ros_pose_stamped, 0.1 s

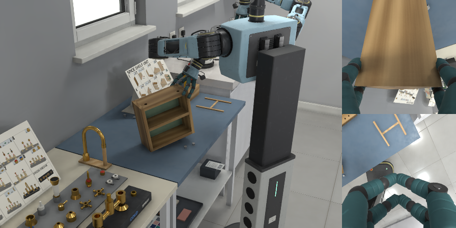R 475 -332 1324, 0 0 -100, -3 -100 0, 0, tips 19 -8 128, 19 2 126, -19 4 127, -19 -6 127. L 389 144 1096, 5 58 -81, -100 9 0, 104, tips 19 59 132, 19 -61 132, -19 -61 131, -19 60 132. Base. Camera -1159 1236 1869, 75 -50 -43, -56 -83 0
right_pose: {position: {x: 0.4751, y: -0.3316, z: 1.3243}, orientation: {x: -1.000, y: 0.013, z: 0.000, w: 0.001}}
right_gripper: {position: 0.0000}
right_thumb: {thumb_x: 0.0186, thumb_y: -0.0076, thumb_z: 0.1281}
right_index: {index_x: 0.0186, index_y: 0.0023, index_z: 0.1263}
right_middle: {middle_x: -0.0186, middle_y: 0.0045, middle_z: 0.1271}
right_ring: {ring_x: -0.0186, ring_y: -0.0057, ring_z: 0.1271}
left_pose: {position: {x: 0.3890, y: 0.1444, z: 1.0959}, orientation: {x: -0.641, y: 0.702, z: 0.207, w: 0.228}}
left_gripper: {position: 0.1045}
left_thumb: {thumb_x: 0.0191, thumb_y: 0.0595, thumb_z: 0.1317}
left_index: {index_x: 0.0186, index_y: -0.0612, index_z: 0.1319}
left_middle: {middle_x: -0.0186, middle_y: -0.0610, middle_z: 0.1314}
left_ring: {ring_x: -0.0186, ring_y: 0.0599, ring_z: 0.1324}
base: {forward: 0.0000, left: 0.0000, turn_left: 0.000}

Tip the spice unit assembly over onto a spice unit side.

right_pose: {position: {x: 0.4747, y: -0.3311, z: 1.3244}, orientation: {x: -1.000, y: 0.013, z: 0.000, w: 0.001}}
right_thumb: {thumb_x: 0.0186, thumb_y: 0.0088, thumb_z: 0.1186}
right_index: {index_x: 0.0186, index_y: -0.0206, index_z: 0.1104}
right_middle: {middle_x: -0.0186, middle_y: -0.0195, middle_z: 0.1101}
right_ring: {ring_x: -0.0186, ring_y: 0.0183, ring_z: 0.1102}
left_pose: {position: {x: 0.3865, y: 0.1323, z: 1.0826}, orientation: {x: -0.637, y: 0.698, z: 0.220, w: 0.242}}
left_gripper: {position: 0.0896}
left_thumb: {thumb_x: 0.0189, thumb_y: 0.0247, thumb_z: 0.1335}
left_index: {index_x: 0.0196, index_y: -0.0052, index_z: 0.1299}
left_middle: {middle_x: -0.0176, middle_y: -0.0050, middle_z: 0.1284}
left_ring: {ring_x: -0.0176, ring_y: 0.0079, ring_z: 0.1304}
base: {forward: 0.0000, left: -0.0001, turn_left: 0.000}
